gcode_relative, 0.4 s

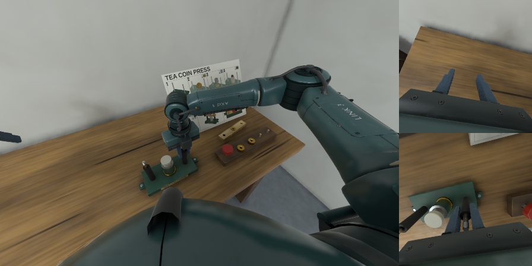R 407 -10 88, 1 0 -100, 34 -94 0, 21. L 449 497 206, 55 19 -81, 34 -94 1, 50. Base. Head -11 46. Camera 108 -15 499, 68 -13 -72, -18 -98 0

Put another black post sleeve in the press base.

T1 G91 G1 X0.0 Y0.2 Z-0.7 A0.0 B0.0 C0.0 S35.7
